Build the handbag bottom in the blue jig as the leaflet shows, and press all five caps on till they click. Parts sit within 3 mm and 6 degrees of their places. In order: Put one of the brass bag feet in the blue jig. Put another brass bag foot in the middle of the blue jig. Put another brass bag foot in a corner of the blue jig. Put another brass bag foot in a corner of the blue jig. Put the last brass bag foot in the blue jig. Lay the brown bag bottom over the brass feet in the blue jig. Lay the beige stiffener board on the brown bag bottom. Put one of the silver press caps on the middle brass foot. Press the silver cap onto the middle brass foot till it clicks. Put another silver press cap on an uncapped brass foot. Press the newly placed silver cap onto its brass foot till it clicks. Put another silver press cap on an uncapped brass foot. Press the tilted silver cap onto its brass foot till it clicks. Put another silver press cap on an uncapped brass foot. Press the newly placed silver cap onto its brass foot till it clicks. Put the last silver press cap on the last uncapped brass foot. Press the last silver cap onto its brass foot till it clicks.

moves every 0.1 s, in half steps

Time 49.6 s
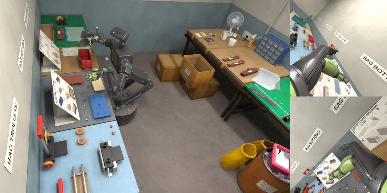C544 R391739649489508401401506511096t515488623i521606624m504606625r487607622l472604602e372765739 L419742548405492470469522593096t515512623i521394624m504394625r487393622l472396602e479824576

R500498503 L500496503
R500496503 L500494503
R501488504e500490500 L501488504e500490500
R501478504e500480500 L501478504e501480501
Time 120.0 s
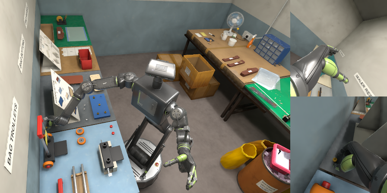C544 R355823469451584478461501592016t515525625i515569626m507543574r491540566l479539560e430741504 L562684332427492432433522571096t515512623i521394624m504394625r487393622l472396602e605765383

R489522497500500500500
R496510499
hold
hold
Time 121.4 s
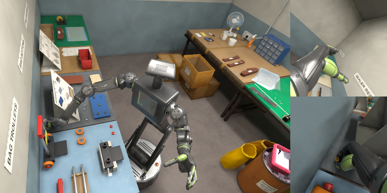C544 R354826468451585479461501592006t515532624i515562626m507543574r491540566l479539560e432745501 L562684332427492432433522570096t515512623i521394624m504394625r487393622l472396602e605765383

Rt501514495i502486495
Rm500500497l501500497
Rm500500497r499500497l501501498
R503484503t501513496m500500497l501501498
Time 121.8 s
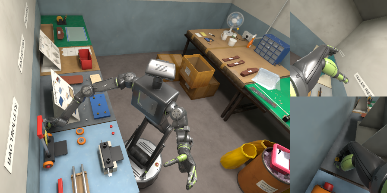C544 R354826468451585479461501592004t515533624i516560625m507544570r490540563l479540556e432745501 L562684332427492432433522570096t515512623i521394624m504394625r487393622l472396602e605765383

R507464504m500500497r500500497l500500498
R530462509m500500497r500500497l500500498
R565482516e482460539
R591492510m500500497r500501497l500501498
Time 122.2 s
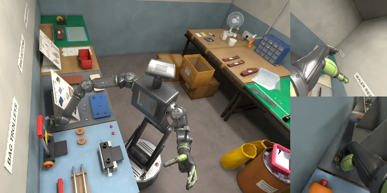C544 R360821470451584478461501592004t515533624i516560625m507544567r490540559l479540554e429737508 L562684332427492432433522570096t515512623i521394624m504394625r487393622l472396602e605765383

R600482491
R598468473m500500497l500501498
R593456461
R588448454m500501498r499501499
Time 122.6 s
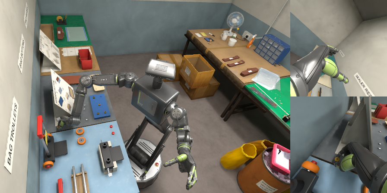C544 R381815465451584478461501592004t515533624i516560625m507544564r490541557l478541552e428731511 L562684332427492432433522570096t515512623i521394624m504394625r487393622l472396602e605765383

R585444452
R582442449
R582442449r500501499
R583442452e508474455
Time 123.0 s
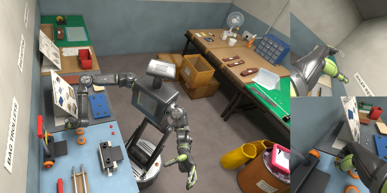C544 R399803454451584478461501592005t515533624i516560625m507545563r490542556l478541551e428726505 L562684332427492432433522570096t515512623i521394624m504394625r487393622l472396602e605765383

R584444453
R587446456
R590450461e519470443
R590454467e526450436
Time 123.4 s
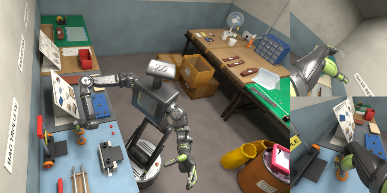C544 R418791444451584478461501592005t515533624i516560625m507545563r490543556l478541551e431720494 L562684332427492432433522570096t515512623i521394624m504394625r487393622l472396602e605765383

R589460477e530450437
R576470487e530458446
R556480493e525470460
R534486497e516486474
